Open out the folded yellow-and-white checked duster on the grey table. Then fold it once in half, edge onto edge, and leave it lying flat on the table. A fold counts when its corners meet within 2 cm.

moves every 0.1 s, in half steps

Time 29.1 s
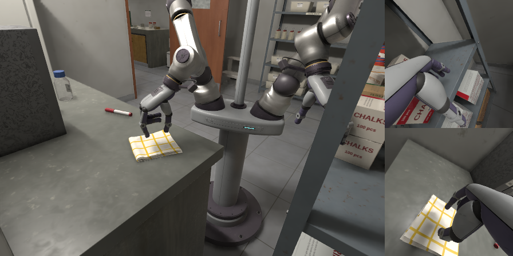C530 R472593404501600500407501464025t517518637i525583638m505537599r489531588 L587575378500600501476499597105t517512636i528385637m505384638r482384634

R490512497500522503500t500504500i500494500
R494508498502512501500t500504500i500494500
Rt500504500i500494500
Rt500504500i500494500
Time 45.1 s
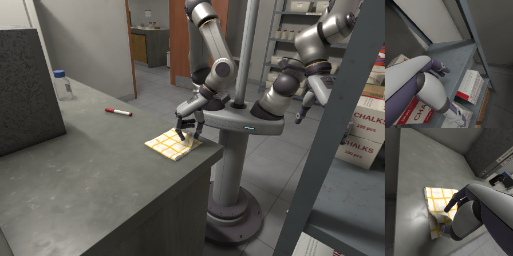C530 R500600410502600500401502483012t517526636i525574638m505536597r489531588 L587575378500600501476499597105t517512636i528385637m505384638r482384634

Ri500500501m500501501r500500501
Rt500504500i500497500m500500501
Ri500496500
Rt500504500i500496500
Rt500504500i500496500
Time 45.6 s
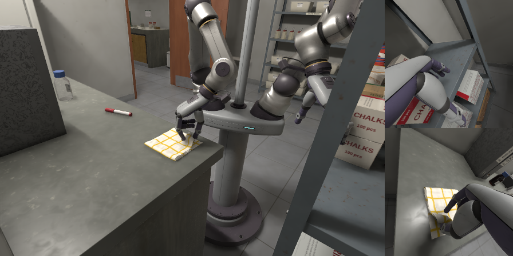C530 R500600410502600500402502483007t517530637i524571638m505536599r489530588 L587575378500600501476499597105t517512636i528385637m505384638r482384634

Ri500496500
Rt500503500i500496500
Rt500503500i500496500
Rt500504500i500496500
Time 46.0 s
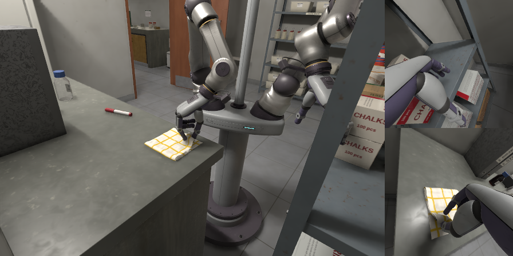C530 R500600410502600500402502483001t517534637i524566638m506536599r489530588 L587575378500600501476499597105t517512636i528385637m505384638r482384634

Ri500496500
Rt499504500i499496500
Rt499504500i499496500
Ri500495500
